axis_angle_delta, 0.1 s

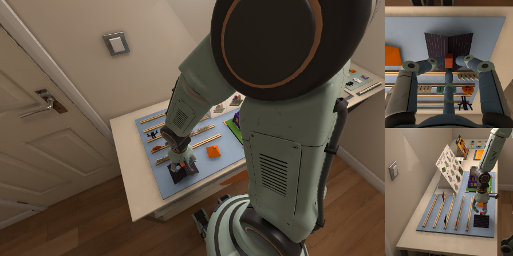R 276 109 96, 0 0 -100, 50 87 0, 32, tips 0 -24 146, 21 12 146, -21 12 147. Base. Camera 37 177 709, 51 -26 -82, -45 -89 0

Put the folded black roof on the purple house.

position: 0.0 0.0 -1.4; gripper: 2.2; thumb: 0.0 0.5 0.0; index: -0.3 -0.2 0.0; middle: 0.5 -0.3 0.0
